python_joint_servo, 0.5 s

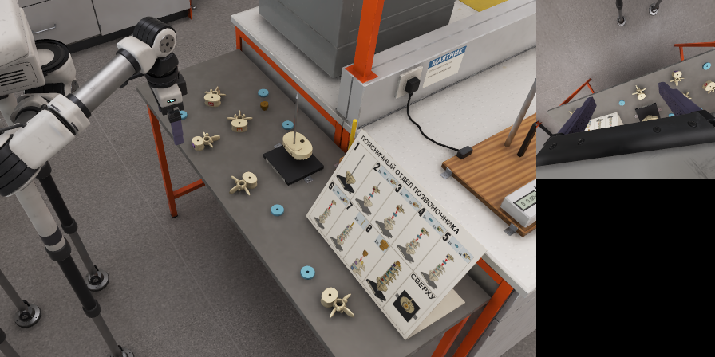R joints 111 106 -58 129 -57 103 -154, 467 -203 358, 0 0 -100, 0 100 0, 110. Torso joints 623. Base. Camera 307 -1101 1171, 27 60 -75, 91 -41 1
arm.servo_j([1.941, 1.844, -1.007, 2.247, -0.992, 1.805, -2.686])
arm.gripper.move(0.110)
torso.move(0.623)
base.move(0.000, 0.000, 0.000)

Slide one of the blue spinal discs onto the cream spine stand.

arm.servo_j([1.943, 1.844, -1.005, 2.248, -0.990, 1.806, -2.686])
base.move(0.053, -0.075, 0.123)
